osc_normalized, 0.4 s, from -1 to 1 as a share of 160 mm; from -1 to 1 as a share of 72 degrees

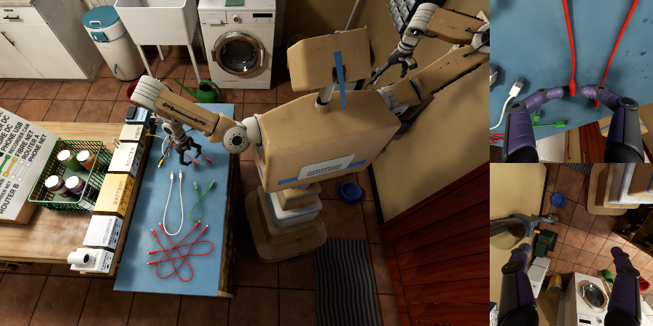R 227 -439 265, 0 0 -100, 0 100 0, 126, tips 0 -74 146, 0 74 147. L 192 469 19, -21 -14 -97, 58 -82 0, 22, tips 0 20 130, 0 -19 130. Base. Camera -453 344 1077, 47 -9 -88, -24 -97 -3

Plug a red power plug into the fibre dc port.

[0.000, 0.000, 0.000, 0.000, 0.000, 0.000, -1.00, 0.000, 0.000, 0.000, 0.000, 0.000, 0.000, -0.024, -0.025, -0.110, 0.000, -0.001, -0.007, 0.66, 0.000, 0.000, 0.000, 0.000, 0.000, 0.000, 0.000, 0.000, 0.000]
